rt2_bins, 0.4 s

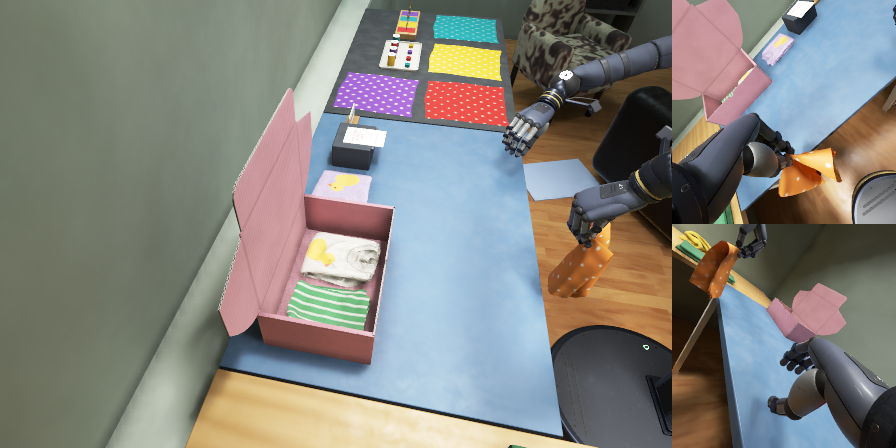R 499 -355 877, 27 38 -88, 51 72 47, 50, tips 15 14 124, 21 79 125, 4 79 125, -12 80 122, -27 82 109. L 444 30 983, -18 3 -98, -97 16 18, 0, tips 13 -41 125, 23 -52 126, 2 -48 125, -13 -47 122, -28 -49 109. Base. Camera 812 648 1588, 14 -66 -73, -98 -19 -1

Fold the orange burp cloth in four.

0 128 128 128 128 128 128 122 128 128 128 128 128 128 128 128 128 128 128 128 128 128 128 123 131 126 128 130 141 255 128 128 128 128 128 128 128 128 128 128 128 128 128 128 128 128 128 128
